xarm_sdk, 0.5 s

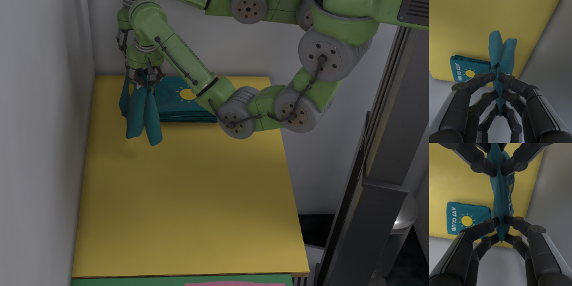R 596 -121 283, -3 6 -100, 88 47 0, 2, tips 16 -6 147, 18 12 147, -18 11 146, -18 -7 146. L 544 -21 288, 16 -30 -94, 88 47 0, 1, tips 19 1 146, 18 -16 146, -18 -8 148, -18 9 147. Base. Camera 139 1182 1293, 12 -71 -70, -97 -22 6
right.set_servo_cartesian([596.5, -121.0, 283.5, -179.9, -4.0, 118.0])
right.set_gripper_position(11)
right.move_thumb(16.0, -6.0, 147.3)
right.move_index(18.4, 11.6, 146.8)
right.move_middle(-18.4, 11.4, 146.2)
right.move_ring(-18.4, -7.2, 146.0)
left.set_servo_cartesian([543.7, -21.4, 288.1, -179.8, 19.8, 118.1])
left.set_gripper_position(6)
left.move_thumb(18.9, 1.3, 146.5)
left.move_index(18.4, -15.6, 146.4)
left.move_middle(-18.4, -7.8, 148.4)
left.move_ring(-18.4, 8.5, 147.2)
base.move(0.0, 0.0, 0.0)

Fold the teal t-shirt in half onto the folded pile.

right.set_servo_cartesian([595.0, -122.0, 284.3, -180.0, -4.0, 117.8])
right.set_gripper_position(0)
right.move_thumb(18.3, 27.2, 124.8)
right.move_index(18.4, -32.4, 114.5)
right.move_middle(-18.4, -31.4, 115.7)
right.move_ring(-18.4, 33.2, 115.1)
left.set_servo_cartesian([541.9, -22.5, 288.8, -179.9, 19.9, 118.0])
left.set_gripper_position(0)
left.move_thumb(18.9, -30.0, 124.3)
left.move_index(18.4, 27.7, 117.4)
left.move_middle(-18.4, 38.8, 110.7)
left.move_ring(-18.4, -35.5, 113.1)
base.move(21.6, -22.4, -10.5)
